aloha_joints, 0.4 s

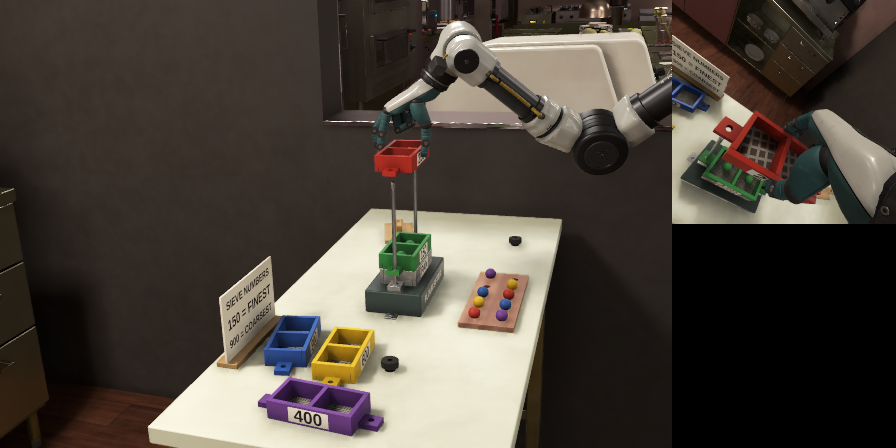R joints 39 27 91 10 -95 21, 563 -439 1060, 0 0 -100, 89 -46 0, 67, tips 14 10 125, 23 93 127, 6 91 125, -10 42 56, -22 41 51. Torso joints 394. Base. Camera 880 961 1375, -12 -94 -31, -99 14 -5
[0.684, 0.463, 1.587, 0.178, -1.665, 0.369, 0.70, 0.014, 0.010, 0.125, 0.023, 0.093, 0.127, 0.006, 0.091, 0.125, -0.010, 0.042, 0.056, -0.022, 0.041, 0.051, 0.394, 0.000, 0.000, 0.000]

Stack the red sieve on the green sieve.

[0.662, 0.468, 1.596, 0.192, -1.652, 0.383, 0.54, 0.015, 0.040, 0.119, 0.022, 0.085, 0.128, 0.005, 0.069, 0.122, -0.011, 0.043, 0.056, -0.021, 0.041, 0.051, 0.394, 0.000, 0.000, 0.000]
